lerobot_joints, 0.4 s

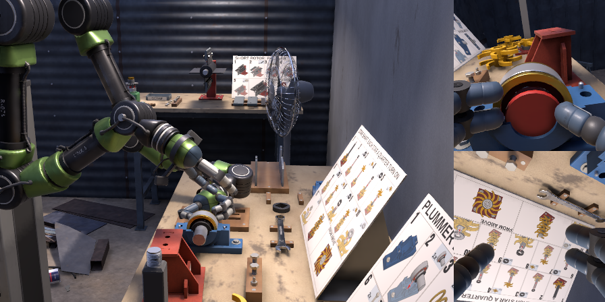R joints 9 -13 139 -16 -61 -117, 516 -271 992, 68 22 -70, -49 85 -21, 60, tips 0 -39 146, 12 39 147, -12 38 147. L joints -18 19 59 76 -110 -27, 464 -154 871, -3 -100 -1, -97 3 -23, 38, tips 0 28 128, 12 -28 132, -12 -27 132. Torso joints 601. Base. Camera 590 -1284 1350, -6 96 -27, 100 6 0
{"right_j1.pos": 8.8, "right_j2.pos": -13.5, "right_j3.pos": 138.6, "right_j4.pos": -16.4, "right_j5.pos": -60.8, "right_j6.pos": -117.3, "right_grip.pos": 48, "right_thumb_x.pos": 0.0, "right_thumb_y.pos": -39.1, "right_thumb_z.pos": 145.8, "right_index_x.pos": 11.5, "right_index_y.pos": 38.6, "right_index_z.pos": 146.6, "right_middle_x.pos": -11.5, "right_middle_y.pos": 38.2, "right_middle_z.pos": 146.7, "left_j1.pos": -18.5, "left_j2.pos": 18.6, "left_j3.pos": 59.2, "left_j4.pos": 75.7, "left_j5.pos": -109.5, "left_j6.pos": -26.5, "left_grip.pos": 30, "left_thumb_x.pos": 0.0, "left_thumb_y.pos": 27.8, "left_thumb_z.pos": 128.4, "left_index_x.pos": 11.5, "left_index_y.pos": -27.9, "left_index_z.pos": 131.7, "left_middle_x.pos": -11.5, "left_middle_y.pos": -26.8, "left_middle_z.pos": 131.8, "t1.pos": 600.6, "forward.pos": 0.0, "left.pos": 0.0, "turn_left.pos": 0.0}

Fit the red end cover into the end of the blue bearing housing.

{"right_j1.pos": 8.9, "right_j2.pos": -13.5, "right_j3.pos": 138.6, "right_j4.pos": -16.3, "right_j5.pos": -60.8, "right_j6.pos": -117.3, "right_grip.pos": 48, "right_thumb_x.pos": 0.0, "right_thumb_y.pos": -39.0, "right_thumb_z.pos": 145.8, "right_index_x.pos": 11.5, "right_index_y.pos": 39.0, "right_index_z.pos": 146.6, "right_middle_x.pos": -11.5, "right_middle_y.pos": 38.2, "right_middle_z.pos": 147.1, "left_j1.pos": -18.6, "left_j2.pos": 18.7, "left_j3.pos": 58.9, "left_j4.pos": 75.7, "left_j5.pos": -109.4, "left_j6.pos": -26.7, "left_grip.pos": 42, "left_thumb_x.pos": 0.0, "left_thumb_y.pos": 37.8, "left_thumb_z.pos": 132.7, "left_index_x.pos": 11.5, "left_index_y.pos": -32.9, "left_index_z.pos": 130.7, "left_middle_x.pos": -11.5, "left_middle_y.pos": -32.8, "left_middle_z.pos": 130.8, "t1.pos": 600.5, "forward.pos": 0.0, "left.pos": 0.0, "turn_left.pos": 0.0}
